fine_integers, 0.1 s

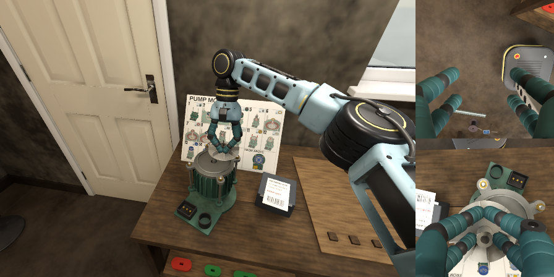R 541 -130 251, -24 8 -97, 35 94 -1, 0, tips 19 -7 130, 19 6 130, -19 17 131, -19 -17 131. L 303 401 241, 0 0 -100, 0 -100 0, 56, tips 19 36 131, 19 -36 131, -19 -37 131, -19 36 131. Base. Head -10 35. Camera 140 -13 576, 80 -14 -58, -17 -98 0
54149,-13044,25078,-5208,-28445,-525,0,1859,-738,13022,1857,561,13020,-1857,1659,13104,-1857,-1722,13093,30338,40109,24074,31392,41,45,5626,1875,3605,13096,1857,-3642,13087,-1857,-3655,13085,-1857,3628,13096,0,0,0,-1739,6194

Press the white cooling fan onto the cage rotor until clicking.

55386,-10449,24402,-5238,-28542,-577,0,1859,-512,12992,1857,265,12897,-1857,1068,12922,-1857,-1147,12909,30323,40094,24081,31390,40,48,5618,1879,3619,13098,1857,-3658,13087,-1857,-3674,13085,-1857,3606,13095,10,9,1,-1743,6194
